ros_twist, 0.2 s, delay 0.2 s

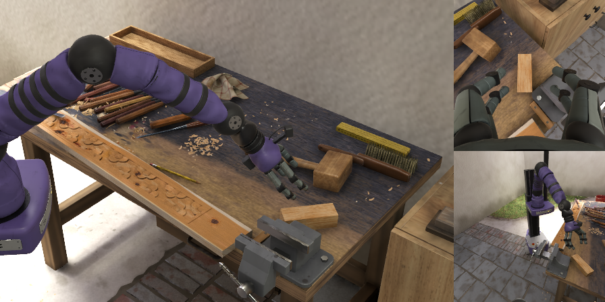R 774 -9 168, 64 7 -77, 10 -100 -1, 76, tips 18 -46 146, 18 46 147, -18 46 147, -18 -46 147. Camera 488 -1340 1204, 8 81 -58, 100 -9 1

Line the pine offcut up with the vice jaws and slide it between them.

twist: {linear: {x: 0.101, y: 0.042, z: -0.117}, angular: {x: 0.00, y: 0.00, z: 0.00}}
gripper: {position: 0.076}
thumb: {thumb_x: 0.000, thumb_y: 0.000, thumb_z: 0.000}
index: {index_x: 0.000, index_y: 0.000, index_z: 0.000}
middle: {middle_x: 0.000, middle_y: 0.000, middle_z: 0.000}
ring: {ring_x: 0.000, ring_y: 0.000, ring_z: 0.000}
